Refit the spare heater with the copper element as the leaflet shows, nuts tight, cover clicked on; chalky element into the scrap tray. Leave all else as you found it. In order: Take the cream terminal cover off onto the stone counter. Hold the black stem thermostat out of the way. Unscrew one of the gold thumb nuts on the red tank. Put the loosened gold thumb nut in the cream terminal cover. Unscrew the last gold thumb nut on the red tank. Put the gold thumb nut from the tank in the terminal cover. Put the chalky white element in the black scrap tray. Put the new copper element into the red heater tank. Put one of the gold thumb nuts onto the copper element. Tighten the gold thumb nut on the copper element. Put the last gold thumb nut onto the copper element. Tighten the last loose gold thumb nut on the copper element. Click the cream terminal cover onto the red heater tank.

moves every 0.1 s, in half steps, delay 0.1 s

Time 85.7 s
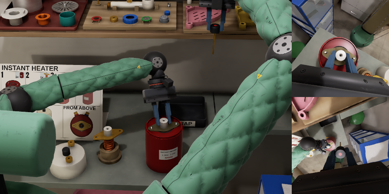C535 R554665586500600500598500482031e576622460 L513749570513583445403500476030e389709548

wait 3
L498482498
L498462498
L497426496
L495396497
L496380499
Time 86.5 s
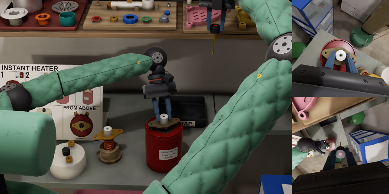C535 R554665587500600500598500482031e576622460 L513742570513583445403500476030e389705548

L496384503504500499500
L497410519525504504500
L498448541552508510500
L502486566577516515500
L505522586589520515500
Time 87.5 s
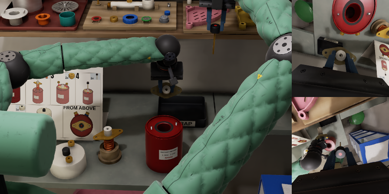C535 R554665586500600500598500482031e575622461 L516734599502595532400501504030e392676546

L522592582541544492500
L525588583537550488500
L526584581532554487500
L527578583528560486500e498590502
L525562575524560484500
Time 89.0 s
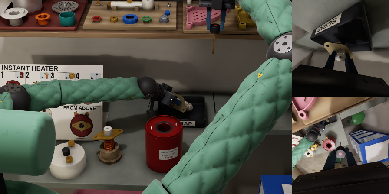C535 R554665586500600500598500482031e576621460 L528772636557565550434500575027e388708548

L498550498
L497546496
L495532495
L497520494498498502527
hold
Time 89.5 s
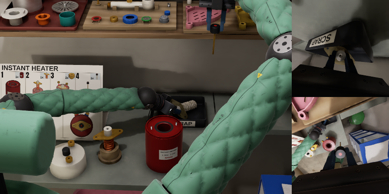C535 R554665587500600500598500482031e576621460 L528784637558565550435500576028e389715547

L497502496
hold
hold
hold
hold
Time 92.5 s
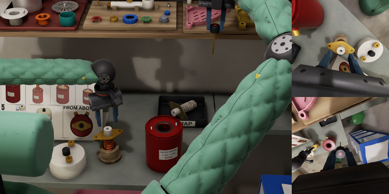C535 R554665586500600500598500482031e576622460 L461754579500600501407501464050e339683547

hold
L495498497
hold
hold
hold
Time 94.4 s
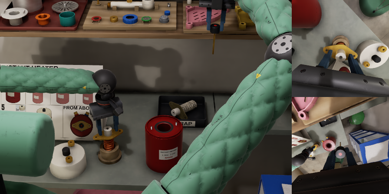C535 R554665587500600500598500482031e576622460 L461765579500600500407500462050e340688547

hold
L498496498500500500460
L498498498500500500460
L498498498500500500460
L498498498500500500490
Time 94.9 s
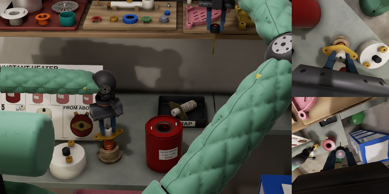C535 R554665586500600500598500482031e576622460 L461765579500600500407500462030e340689547

L498498498500500500490
L498498498500500500490
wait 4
L498470498
L500438498
L506400497500502500500
L515376494500504500500e524446498
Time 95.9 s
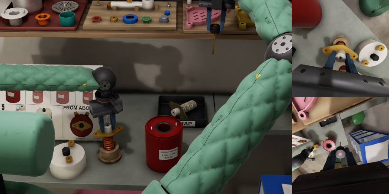C535 R554665587500600500598500482031e576622460 L461759579500600500407500462030e340686547

L535370491500506500500e542442500
L553378488500508500500
L569390488500508500500
L583400488502508498500
L601430483502508498500
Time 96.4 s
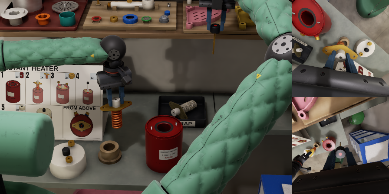C535 R554665586500600500598500482031e576622460 L473728577499600499405499468030e350670547

L616460479500506500500
L622482476500506500500
L618490476502506498500
L594494482502506498500
L563494487
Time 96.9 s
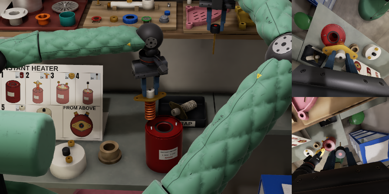C535 R554665587500600500598500482031e576622460 L504719572500600500403500474030e379666546

L529494492
hold
L494496501500500500500
hold
L500500498
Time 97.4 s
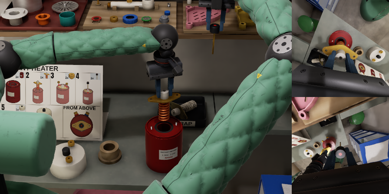C535 R554665586500600500598500482031e575621460 L512718571500600500403500475030e387666545

L500518498500502500500
L498540498500504500500
L496558499
L496566499
L495566497
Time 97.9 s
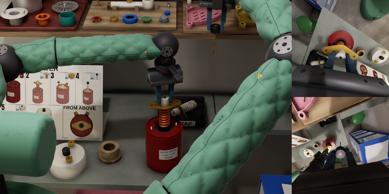C535 R554665586500600500598500482031e576622460 L513727571500600500403500477030e388671546

L497568496
L497558496
L497546496
L498524498
hold
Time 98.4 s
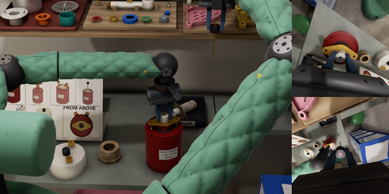C535 R554665587500600500598500482031e576621460 L513745570500600500403500477030e388680547

hold
L497494496
hold
hold
hold
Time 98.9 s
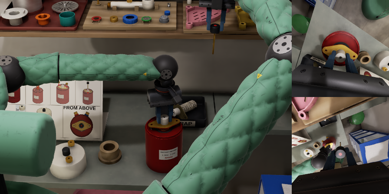C535 R554665586500600500598500482031e575621460 L513746570500600500403500477030e388680548

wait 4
L496496499
L496498499
L497502496
L497504496
L498506498
L498506498
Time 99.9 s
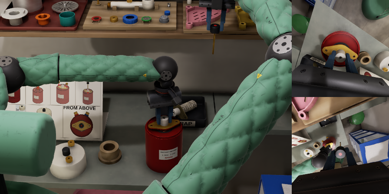C535 R554665587500600500598500482031e575621460 L513747570500600500403500477030e388681548

L497506496e514508498
L498504498e514510498
L498504498
hold
hold
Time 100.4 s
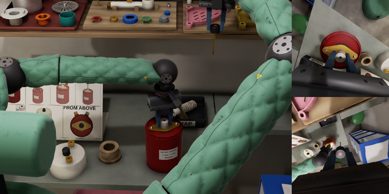C535 R554665586500600500598500482031e575622460 L513750570500600500403500477030e388682548

L498498498500500500500
hold
hold
hold
L498494498
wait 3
L497496496500500500520
hold
hold
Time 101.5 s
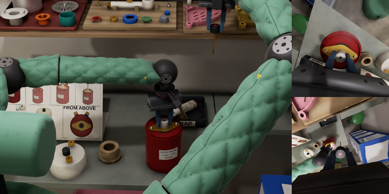C535 R554665587500600500598500482031e575622460 L513750570500600500403500477030e388682548

hold
hold
hold
L496474499500496500500
L494452499500490500488
L478446499502488500500
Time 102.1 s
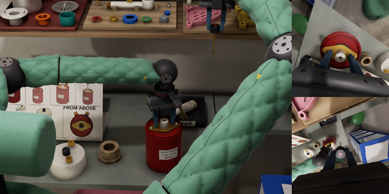C535 R554665587500600500598500482031e575622460 L513749570500600500403500476050e388681548

L458460500500486500500
L422478504500482500500
L392500508500480500500
L378516510500480500500
L376528508498478500500
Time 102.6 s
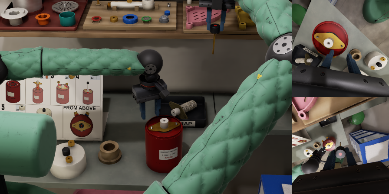C535 R554665586500600500598500482031e575622460 L497741572500600501408501462038e372676548

L376538506498476500500
L382542506498478500500
L384542507500480500500e405524490
L382544508500478500500
L382544508500478500500
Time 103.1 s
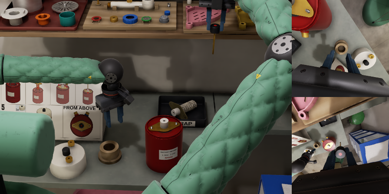C535 R554665586500600500598500482031e576622460 L465752574501600500417501444038e342680547

L382546508498478500500
L380546508498478502500
L392542506500480502500e425522475
L418530506500484500500
L446516502500490500500
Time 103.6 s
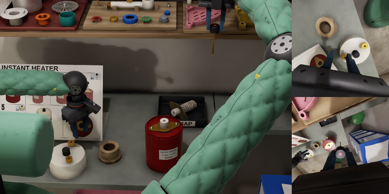C535 R554665587500600500598500482031e576622460 L434765576500600500430500428038e315686540

L470508500
L486504500500498500500
hold
hold
hold
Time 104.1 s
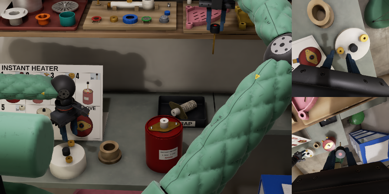C535 R554665587500600500598500482031e576622460 L426768577500600500434500425038e308687537

L497514496
L496532499500500502500
L496540499
L498534498
L498520498
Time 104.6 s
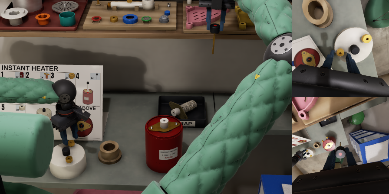C535 R554665586500600500598500482031e576622460 L426773577499600500434500425038e309690537

hold
hold
L500496498500500500462
hold
hold
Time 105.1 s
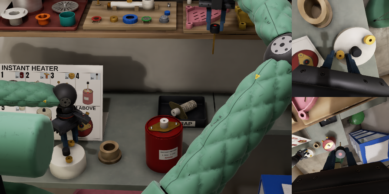C535 R554665586500600500598500482031e576622460 L426776577499600500434500425029e309692538

L498498498
hold
hold
L498470498500496500500
L502442498500492500500
L526432496500488498500e528472510
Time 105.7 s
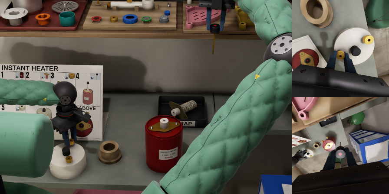C535 R554665587500600500598500482031e576622460 L426772577499600500436500423024e309691537

L556440494500486500500
L590444495500484500500
L617448495500482500500
L624452492500482500500
L624450492502482500500e622480530
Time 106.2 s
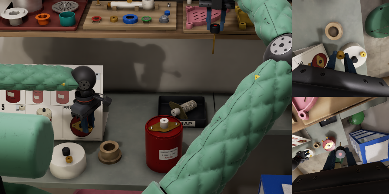C535 R554665587500600500598500482031e575623460 L448758576499600499448499415024e324683543

L622448492502482500500e623478524
L624446492502482498500e628480519
L620450490500482498500e625492514
L624450492500482498500e628490507
L628456493502480500500e638494502
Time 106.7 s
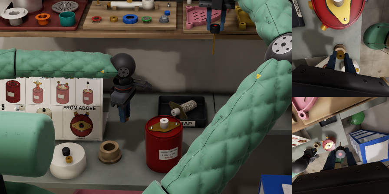C535 R554665586500600500598500482031e576622460 L482745575500600499463499407024e355676548

L626464493502480500500e639500495
L628478491502482500500
L628488491502482498500
L602502493502484498500
L570512496502488498500
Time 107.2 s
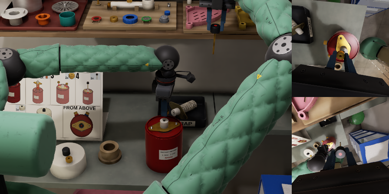C535 R554665586500600500598500482031e575622460 L517739573499600500480500402024e390673546

L534528497502490498500
L508538499500492498500
L498528500
hold
hold
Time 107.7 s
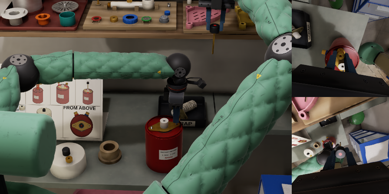C535 R554665587500600500598500482031e575622460 L524746573500600500487500401024e400678545

L497496496
hold
hold
hold
L494496499
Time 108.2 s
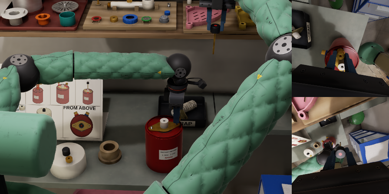C535 R554665586500600500598500482031e575622460 L524746573500600500486500401024e400678545

hold
L498496498
hold
hold
hold
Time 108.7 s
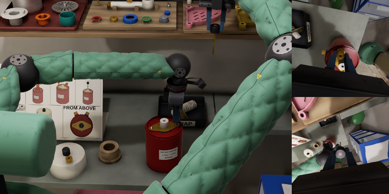C535 R554665586500600500598500482031e575622460 L524746573500600500486500401024e400678545

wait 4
L498502498
L498508498
L498510498
L498508498
L498504498
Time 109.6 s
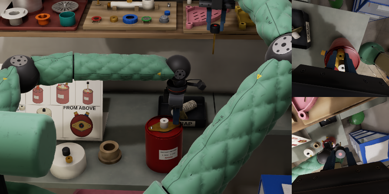C535 R554665586500600500598500482031e575622460 L523748573500600500486500401024e400679545

hold
hold
hold
L498500500502544500500
L498500500502590500500
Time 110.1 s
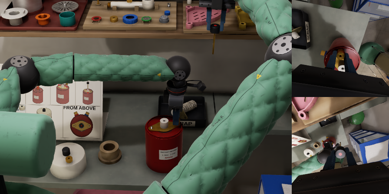C535 R554665586500600500598500482031e575622461 L523749573500600500483500401024e400679545

L498500498500610500500
L498500498500610500500
L498500498500610500500
L498500498500610500500
L497500496500610500500
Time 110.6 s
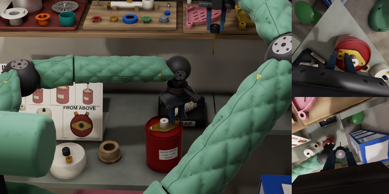C535 R554665587500600500598500482031e575622460 L524749573500600500408500461024e400682545

L497500496500610500500
L497500496500612500500
L497500496500610500500
L497500496500610500500
L495500497500612500500
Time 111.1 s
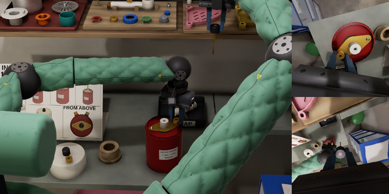C535 R554665587500600500598500482031e575622460 L524749573500600500418500558024e400685546

L495500497500610500500
L495500497500610502500
L495500497500612502500
L495500497500610500500
L493500497500610500500
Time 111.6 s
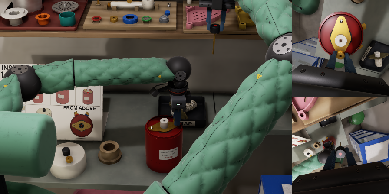C535 R554665586500600500598500482031e575622460 L524749573500600500507500600024e399688546

L493500497500610502500
L494500499500610502500
L494500499500610502500
L494500499500612502500
L494500499500612502500
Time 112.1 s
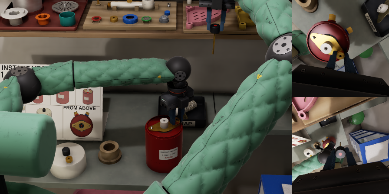C535 R554665586500600500598500482031e575622460 L524749573500600500588500547024e399690546

L494500499500612502500
L494500501500610502500
L494500501500612502500
L496500501500612502500
L496500501500612502500
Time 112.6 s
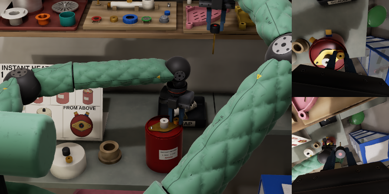C535 R554665586500600500598500482031e575622460 L524749573500600500586500449024e399691546

L496500501500610502500
L496500501500570502510
L496500501502482502500
L496500501502418500500
L498498498500394500500
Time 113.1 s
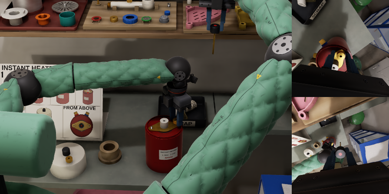C535 R554665587500600500598500482031e575622461 L523749573500600500558500419034e399692546

L497496496500390500500e518500495
L497494496502390500500
L497494496502390500500
L497496496500390500500
L498498498500390500500
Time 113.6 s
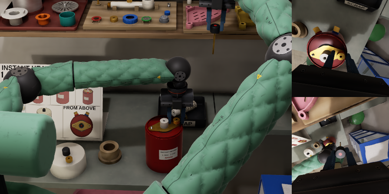C535 R554665586500600500598500482031e575622460 L523749573499600500600501507034e399690546

L498498498500392498500
L498496498502392498500
L497496496502390500500
L499496496500388500500
L499496496500392500500
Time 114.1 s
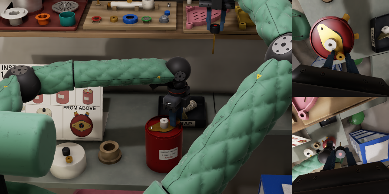C535 R554665587500600500598500482031e575622460 L523749573499600500546500589034e399689546

L498496498500392500500
L498496498502392500500
L496498501502392500500
L498496498502390500500
L498496498500390498500
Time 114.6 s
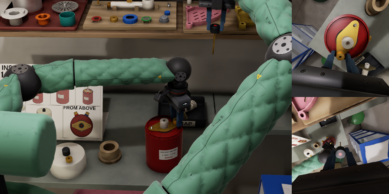C535 R554665587500600500598500482031e575622460 L523750573499600500448499586034e400687546

L498496498500392498500
L498496498500392500500
L498496498502392500500e519496495
L498496498502390500500
L498496498500390500500
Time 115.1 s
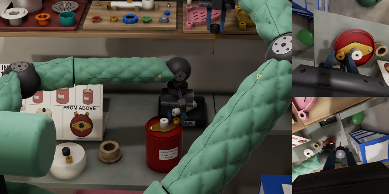C535 R554665587500600500598500482031e575622460 L524749573500600501400500501034e400685546

L498496498500392500500
L498496498500390500500
L496496499500396500466
L496498499500438500500
L498498498500476500500
